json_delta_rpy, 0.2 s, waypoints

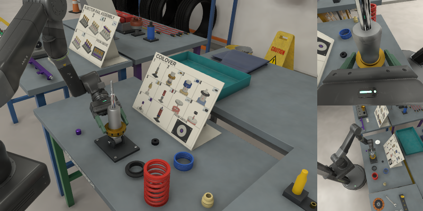R 473 -185 103, -49 -71 -50, -82 57 1, 85. Base. Camera -266 -629 724, 80 29 -52, 35 -94 2

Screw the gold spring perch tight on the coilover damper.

{"arm": {"position": {"x": 0.0, "y": -2.1, "z": 0.3}, "rotation": {"roll": -0.4, "pitch": -0.2, "yaw": -20.5}, "grip": 0.64}, "base": {"forward": 0.0, "left": 0.1, "turn_left": 0.0}}
